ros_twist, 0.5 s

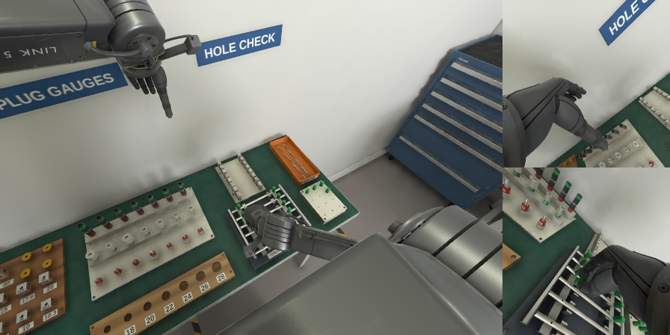R 366 -177 904, 4 -3 -100, 100 2 4, 5, tips 11 30 105, 18 48 105, 3 47 106, -8 34 55, -18 33 50. L 562 -64 1278, 0 0 -100, -100 0 0, 81, tips 13 10 103, 18 -89 104, 3 -90 105, -11 -90 102, -24 -88 86. Base. Head -29 52. Camera 120 -37 1556, 54 -30 -79, -48 -88 0

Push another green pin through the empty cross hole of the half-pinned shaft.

right_twist: {linear: {x: 0.002, y: 0.001, z: -0.011}, angular: {x: 0.00, y: 0.00, z: 0.00}}
right_gripper: {position: 0.000}
right_thumb: {thumb_x: 0.000, thumb_y: 0.000, thumb_z: 0.000}
right_index: {index_x: 0.000, index_y: 0.000, index_z: 0.000}
right_middle: {middle_x: 0.000, middle_y: 0.000, middle_z: 0.000}
right_ring: {ring_x: 0.000, ring_y: 0.000, ring_z: 0.000}
right_little: {little_x: 0.000, little_y: 0.000, little_z: 0.000}
left_twist: {linear: {x: 0.000, y: 0.000, z: 0.000}, angular: {x: 0.00, y: 0.00, z: 0.00}}
left_gripper: {position: 0.081}
left_thumb: {thumb_x: 0.000, thumb_y: 0.000, thumb_z: 0.000}
left_index: {index_x: 0.000, index_y: 0.000, index_z: 0.000}
left_middle: {middle_x: 0.000, middle_y: 0.000, middle_z: 0.000}
left_ring: {ring_x: 0.000, ring_y: 0.000, ring_z: 0.000}
left_little: {little_x: 0.000, little_y: 0.000, little_z: 0.000}
cmd_vel: {linear: {x: 0.000, y: 0.000}, angular: {z: 0.000}}
head: {pan: 0.00, tilt: 0.00}
